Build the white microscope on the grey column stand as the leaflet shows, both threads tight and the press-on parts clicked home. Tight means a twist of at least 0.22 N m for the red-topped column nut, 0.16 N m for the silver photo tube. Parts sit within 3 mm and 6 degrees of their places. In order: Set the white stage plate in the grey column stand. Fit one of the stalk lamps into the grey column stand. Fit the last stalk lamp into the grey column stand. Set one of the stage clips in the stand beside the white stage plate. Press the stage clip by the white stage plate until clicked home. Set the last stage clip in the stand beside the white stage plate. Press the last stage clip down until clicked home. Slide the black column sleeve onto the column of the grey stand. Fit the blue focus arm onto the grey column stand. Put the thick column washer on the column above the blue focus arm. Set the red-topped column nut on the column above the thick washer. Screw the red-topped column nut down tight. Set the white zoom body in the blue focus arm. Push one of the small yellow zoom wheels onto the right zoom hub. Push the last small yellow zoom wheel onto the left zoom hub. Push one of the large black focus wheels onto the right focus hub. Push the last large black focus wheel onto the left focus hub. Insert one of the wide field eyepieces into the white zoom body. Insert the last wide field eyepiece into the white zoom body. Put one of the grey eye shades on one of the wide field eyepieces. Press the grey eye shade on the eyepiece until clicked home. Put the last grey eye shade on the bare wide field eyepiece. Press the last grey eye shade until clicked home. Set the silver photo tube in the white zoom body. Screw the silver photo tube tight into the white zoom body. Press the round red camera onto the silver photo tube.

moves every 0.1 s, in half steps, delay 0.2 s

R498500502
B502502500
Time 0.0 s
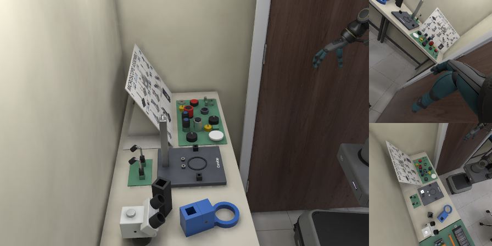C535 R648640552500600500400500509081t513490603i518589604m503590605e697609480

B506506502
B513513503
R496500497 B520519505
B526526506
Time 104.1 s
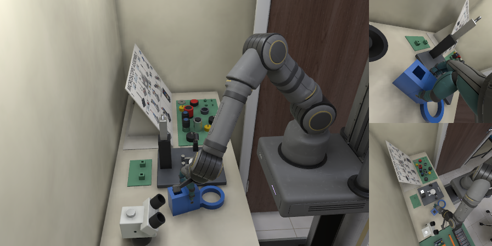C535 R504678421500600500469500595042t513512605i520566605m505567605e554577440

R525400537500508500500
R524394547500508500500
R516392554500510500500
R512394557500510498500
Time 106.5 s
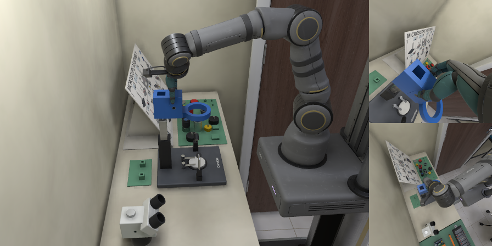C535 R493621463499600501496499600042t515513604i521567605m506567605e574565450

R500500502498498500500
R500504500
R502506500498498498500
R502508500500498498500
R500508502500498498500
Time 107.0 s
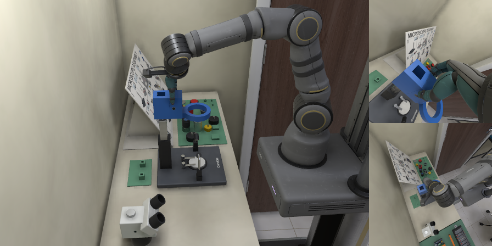C535 R493622463500600500496500600042t514513604i521567605m506567605e574565450

R500508502500498498500
R500506502498498498500
R500506500
R500506500
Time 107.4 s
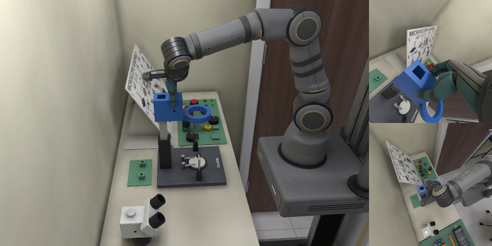C535 R493624463501600500494500600042t514513604i521567605m506567605e573566450

R500506500
R500506502
R502504502
R502502502t501537487
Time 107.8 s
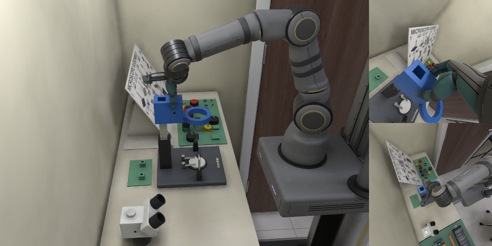C535 R493626463502600499494501600042t514513604i521567605m506567605e573566451

hold
hold
R500496500
hold
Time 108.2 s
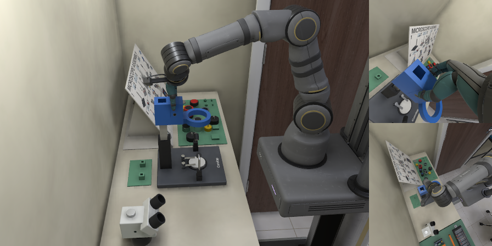C535 R493627463502600499494501600042t513512604i521567605m506567606e573566451

hold
hold
hold
R500494500
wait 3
R502528500
R502560500
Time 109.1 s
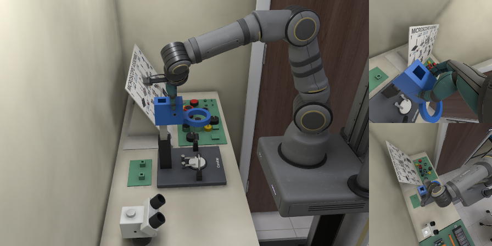C535 R493627463502600500494501600042t513513604i521567605m506567606e573566451

R500580502
R500576502
R500558502
R502534502
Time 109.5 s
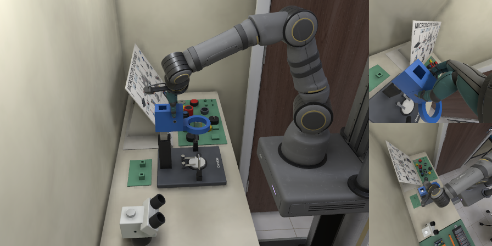C535 R493638463502600499494501600042t514512604i521567605m506567606e570567451

R502514502
hold
hold
R502500502t502529492i498485497m499484495
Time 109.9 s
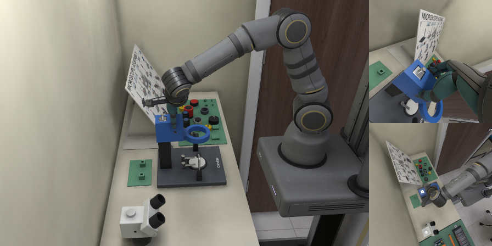C535 R493644463501600500494501600042t514512604i521566605m506567606e568568451

Rt500510499i499495500m500495499
Rt500499500i500501500m500501500
Rt500499500
Rt500499500i500502500m500502500
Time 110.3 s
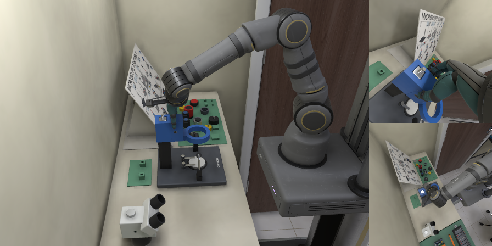C535 R493644463501600500494501600045t514510605i520567605m506567606e568568451

R500494500t499499500i500503500m500503500
R500474500t499495499i500506500m500506500
R500452502t499490499i500510500m500510500
R500434510t499490500i500511500m500510500
R499430526t499494501i500506500m499506500
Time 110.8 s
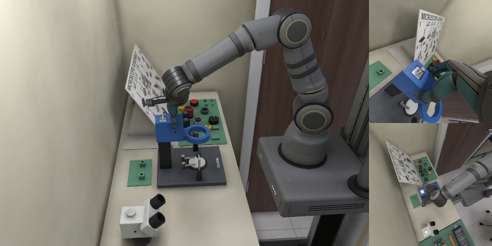C535 R493640463502600499494501600056t514505604i521574606m506574606e570567451

R501446561i500501500m499501500
R502472596t500501500
R504500627
R504518639
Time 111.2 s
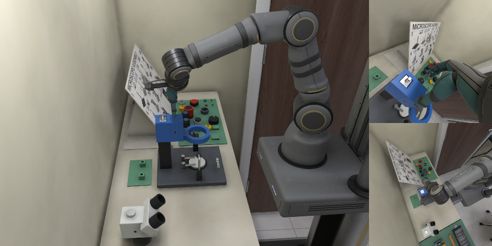C535 R494631472502600499494501600068t513499605i521579606m505579606e573566452

R506528642e495506538
R506530638
R506522617
R504514588
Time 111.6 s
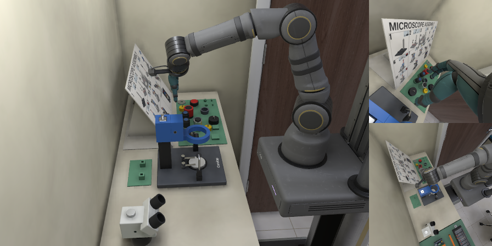C535 R494634493502600499494501600067t513500604i521579606m505579606e572567458

R503506549
R500502522
hold
hold
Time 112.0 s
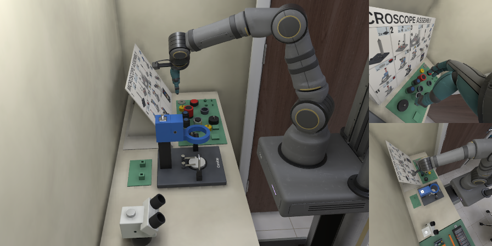C535 R495636508502600499494501600067t513500604i521579606m505579606e571568461

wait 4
R498500500
hold
hold
R500504500
R500514500e500514500
R500530500e500532500
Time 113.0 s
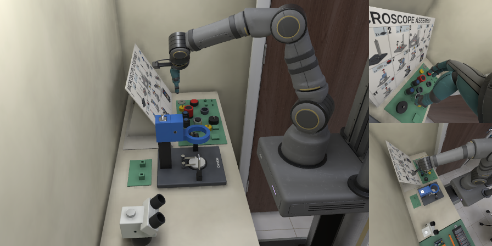C535 R495636508501600499494501600067t513500604i521579606m505579606e571568461

R498548500e500548500
R498560500e498554502
R500560500e498554502
R500558502e500552500
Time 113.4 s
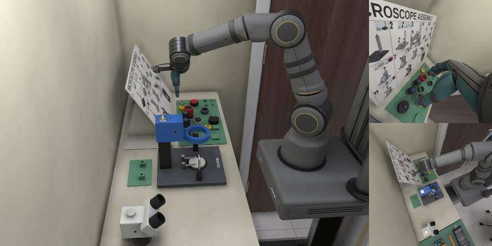C535 R495642508501600499494501600067t513500604i521579606m505579606e571575461

R500550502e500550500
R500550500e500550500
R500548500e500550500
R500550500e500550500
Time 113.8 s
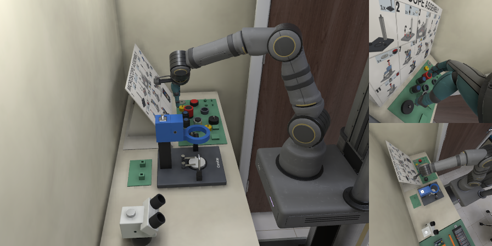C535 R495653508501600499494501600067t513500604i521579606m505579606e571584461

R500544502e502550498
R498534500e504546499
hold
hold
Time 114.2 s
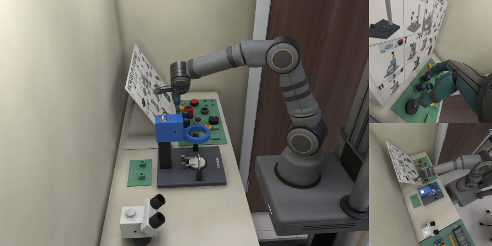C535 R495661508502600499494501600067t513500604i521579606m505579606e571593461

R500500502
hold
hold
hold
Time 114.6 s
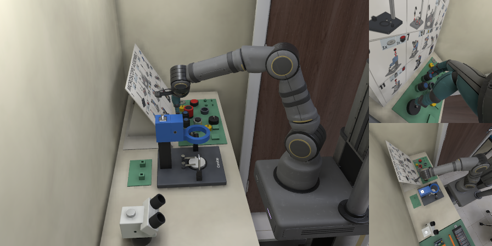C535 R495662508501600499494501600067t513500604i521579606m505579606e571594461

Ri499500500
Rt500499500i498501500m500494499
Rt500496500i496505500m499476491
Rt500492499i495508499m499465476
Rt500491499i494508498m500466465
Rm501481469
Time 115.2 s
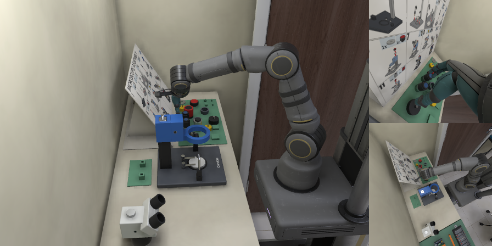C535 R495663508502600499494501600062t513496604i517585605m504556596e571594461

Ri498502499
hold
Rm500500495
R499502504t500503501i500492501
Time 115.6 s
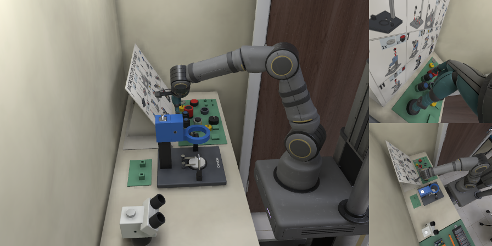C535 R495663508502600499494501600061t513490603i513589604m505537566e571594461

R501508525500496500500t500508501i500487494
R502514551500492500500t500510497i500484489
R504522584500488500500t500512492i500489487
R504524607500484500500t500511488i500497494
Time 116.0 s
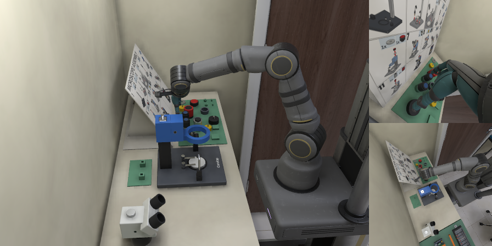C535 R495663510502600499493501600050t513495604i513577602m505537562e571594462

R503526623500480502500t501509492i500500499
R504524629502478502500t500508500i501492497m500500499
R506524629502476502500t500499499i500498498m500499500
R506524629502474502500t500502498i500499500
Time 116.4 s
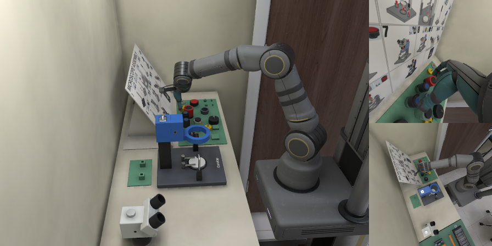C535 R495668531502600499481501598031t513509595i513569593m505537562e568598470

R506528629502472502500t499500495i499503500
R506530629502470502500
R504538627502468502500t500499498e505572593
R504546621500468502500t500499499i500501500
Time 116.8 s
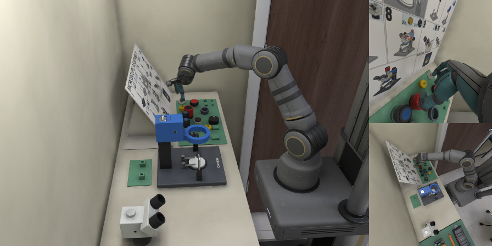C535 R496672551501600500467501595029t513510592i513568592m505536562e567606483

R505558601500470502500
R504566574502476502500
R502566541502484502500
R499556518502492502500
